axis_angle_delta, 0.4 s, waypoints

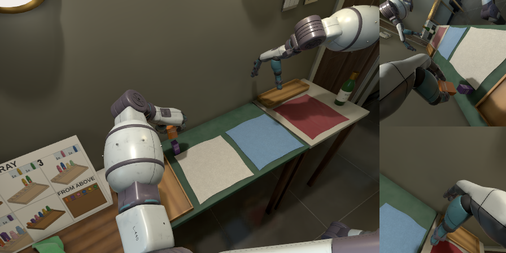R 631 -252 217, 0 0 -100, 99 -14 0, 119, tips 21 -14 152, 30 130 154, 6 130 155. L 750 209 156, 39 -17 -91, 42 91 0, 35, tips 21 -27 153, 30 -82 155, 5 -82 155. Base. Camera 244 478 718, 58 -41 -70, -65 -75 -10

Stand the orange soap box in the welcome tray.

right position: 0.0 0.0 0.0; rotation: -0.99 -0.10 -0.12 0.1; index: 0.0 0.0 0.0; middle: 0.0 0.0 0.0
left position: -7.8 12.5 -1.5; rotation: -0.02 0.01 1.00 4.4; gripper: 2.0; thumb: 0.1 -1.5 -0.3; index: 0.0 1.1 -0.3; middle: 0.0 0.5 -0.2
